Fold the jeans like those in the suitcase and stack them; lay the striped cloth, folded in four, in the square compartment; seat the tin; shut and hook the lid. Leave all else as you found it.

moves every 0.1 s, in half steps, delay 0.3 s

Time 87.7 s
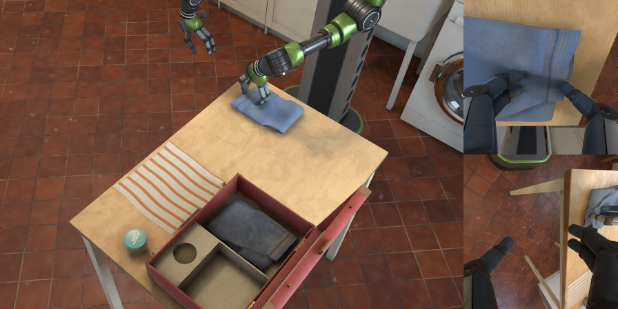C552 R484808618540586467566448446079t500451645i512548647m488548646e545754674 L531821572495600504423493563054t500538646i512466646m488466646e620748602

L497504505t500499501i500493501
L497504505t500499501i500500501m500500501
L498504507t500497500i500505501m500505501
L498502504500500500500t500493499i500508500m500508500
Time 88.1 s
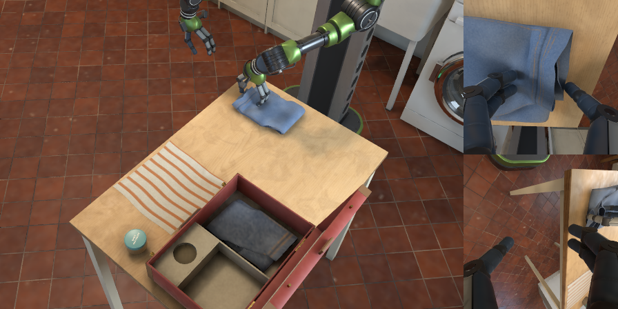C552 R484808618540586467566448446079t500451645i512548647m488548646e545754674 L530821573498600502423497563070t500544645i512457646m488457646e619748602

L500502503t500489499i500511500m500511500
hold
Li500508500m500508500
Li500507500m500506500
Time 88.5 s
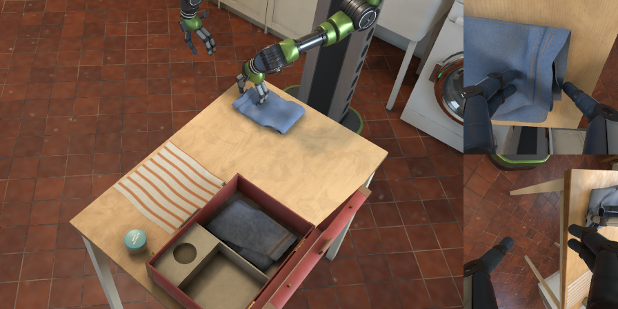C552 R484808618540586467566448446079t500451645i512548647m488548646e545754674 L530822573499600501422499563065t500540645i512458646m488457646e618747602

hold
Li500504500
R500500500 L499502506t500501500i500502500m500502500
R500504500498500497500 L496502508t500504500i500499500m500500501
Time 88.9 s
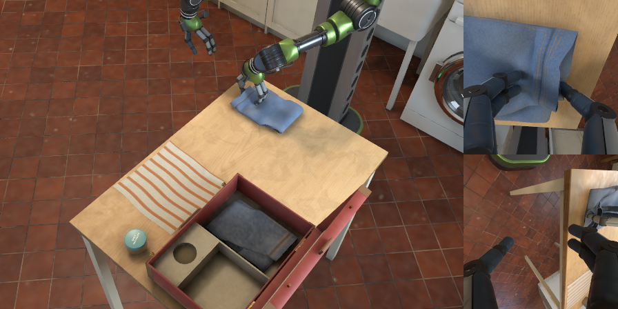C552 R484808618540586467566448446079t500451645i512548647m488548646e545754674 L529822573500600500422499563050t500532645i512465646m488464646e617747602

R497506500495500494500 L490502513t500507501i500496500m500496500
R496510501493500491500t500499500i500501500m500501500 L484502515t500505501i500498500m500498500
R493512501490500487500 L478502520t500505500i500497500m500497499
R493518501488500484500t500499500 L474502526t500504500i500498500m500498500
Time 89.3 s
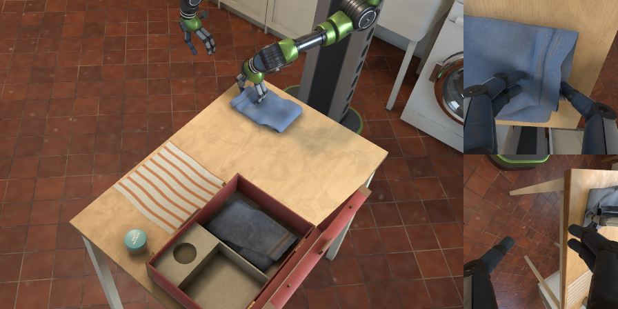C552 R484808617540585467566448446079t500451645i512548647m488548646e545754674 L529822574500600500422499563053t500534645i512464646m488464647e617747603

R490520500482500481500m500501500 L467502532
R490526500480500478500t500499500i500501500 L462502536502502503500t500503500i500499500
R487528500477500475500m500501500 L456500541
R486530498479500473500t500499500i500501500m500501500 L454502542t500502500i500501501m500502500
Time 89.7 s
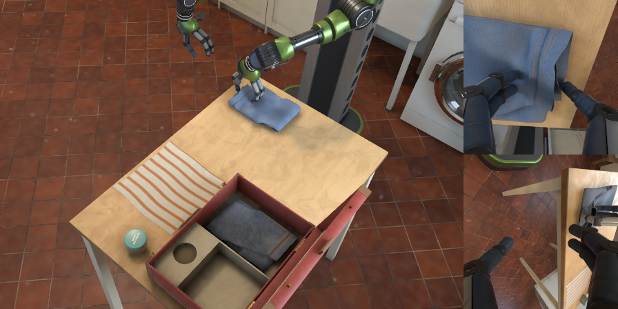C552 R483811617547580462562440449081t500450645i512548647m488548646e543753674 L525822577500600500422500563065t500540645i512458646m488458646e615746603

R484530500479500473500t500499500i500501500m500501500 L451500541
R486530498479500473500t500499500m500501500 L454502542t500501500
R487528500478500476500i500501500m500501500 L457500539502500503500t500501500
R490524500481502479500 L463502534
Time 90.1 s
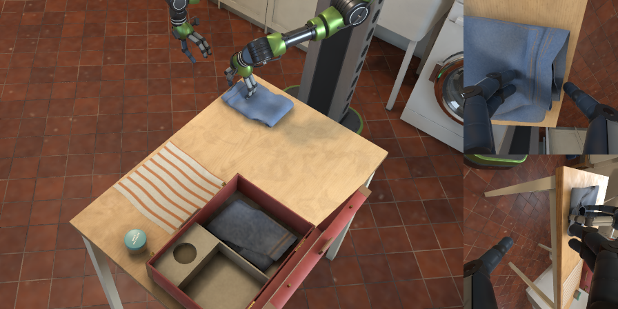C552 R481815617557567453552426457082t500450645i512549647m488549646e536751673 L518822583499600501423499564070t500542645i512455646m488456646e610744603

R492518499486502483500 L470500529i500504500
R494514499489502486500 L476502524m500504500
R497510500491500489500 L482500519i500505500
R498508501494500492500 L487502516i500505500
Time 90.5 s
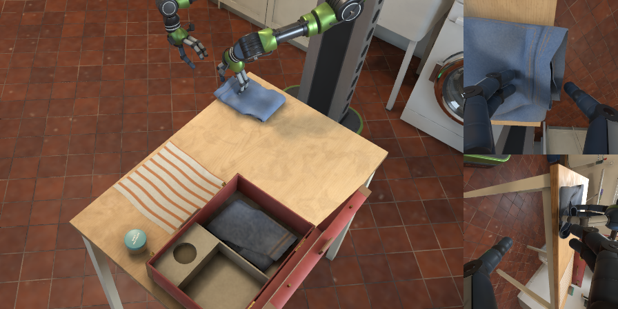C552 R479820617566553446541415467084t500449646i512550647m488550646e527747671 L511822588499600501423499564071t500543646i512455647m488456646e604741604

L492502512i500505500m500504500
hold
hold
R502498499 Li500504500
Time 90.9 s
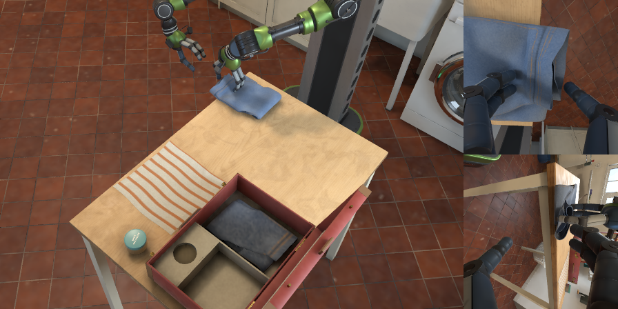C552 R478821616569546444536411471084t500449646i512550647m488550646e520744670 L508822591499600501423498564070t500543646i512456647m488457646e601739605

Lm500503501
hold
L500500503m500503501
L497500505
L495500509501500504500i500504501
L492500512
